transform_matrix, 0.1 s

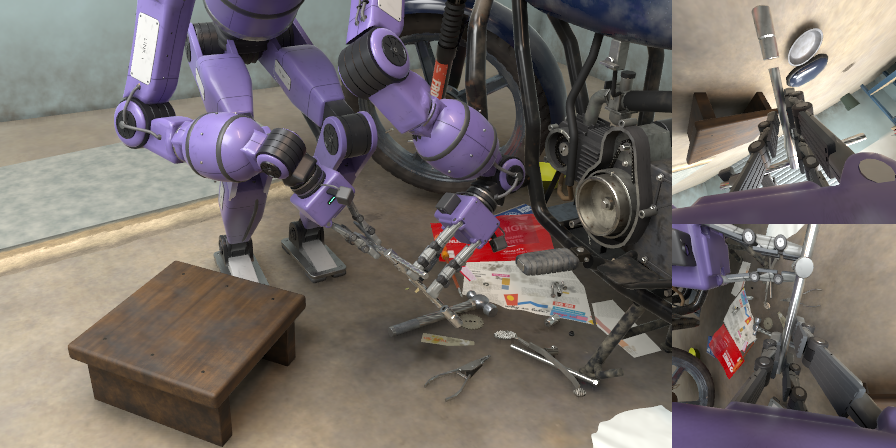R 456 34 313, 14 62 -77, 15 -78 -60, 9. L 560 96 281, 25 -77 -59, 94 3 35, 15. Camera 1525 -490 998, -81 35 -48, 39 92 0
right matrix: 0.978 0.153 0.139 0.456 0.034 -0.782 0.622 0.034 0.204 -0.604 -0.771 0.313; gripper: 0.009
left matrix: 0.250 0.936 0.247 0.560 0.637 0.032 -0.770 0.096 -0.729 0.350 -0.588 0.281; gripper: 0.015

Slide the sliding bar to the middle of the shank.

right matrix: 0.974 0.157 0.163 0.463 0.022 -0.781 0.624 0.034 0.225 -0.604 -0.764 0.315; gripper: 0.000
left matrix: 0.261 0.937 0.233 0.554 0.632 0.016 -0.774 0.094 -0.729 0.350 -0.588 0.279; gripper: 0.054
